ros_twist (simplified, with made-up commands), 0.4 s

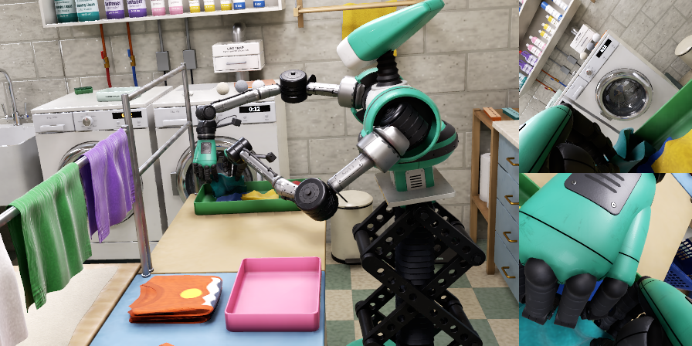R 601 -169 86, 3 -40 -92, 3 92 -40, 0, tips 16 36 125, 26 49 125, 3 51 126, -13 47 122, -28 49 109. L 518 -165 93, 24 -41 -88, 4 91 -41, 0, tips 15 -37 125, 21 -54 125, 4 -50 127, -13 -47 121, -27 -49 109. Base. Camera 330 1751 675, 6 -96 -29, -100 -4 -8

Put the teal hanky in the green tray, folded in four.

right_twist: {linear: {x: 0.000, y: 0.005, z: -0.004}, angular: {x: 0.00, y: 0.00, z: 0.00}}
right_gripper: {position: 0.000}
right_thumb: {thumb_x: 0.000, thumb_y: 0.000, thumb_z: 0.000}
right_index: {index_x: 0.000, index_y: 0.000, index_z: 0.000}
right_middle: {middle_x: 0.000, middle_y: 0.000, middle_z: 0.000}
right_ring: {ring_x: 0.000, ring_y: 0.000, ring_z: 0.000}
right_little: {little_x: 0.000, little_y: 0.000, little_z: 0.000}
left_twist: {linear: {x: -0.002, y: 0.005, z: -0.004}, angular: {x: 0.00, y: 0.00, z: 0.00}}
left_gripper: {position: 0.000}
left_thumb: {thumb_x: 0.000, thumb_y: 0.000, thumb_z: 0.000}
left_index: {index_x: 0.000, index_y: 0.000, index_z: 0.000}
left_middle: {middle_x: 0.000, middle_y: 0.000, middle_z: 0.000}
left_ring: {ring_x: 0.000, ring_y: 0.000, ring_z: 0.000}
left_little: {little_x: 0.000, little_y: 0.000, little_z: 0.000}
cmd_vel: {linear: {x: 0.000, y: 0.000}, angular: {z: 0.000}}
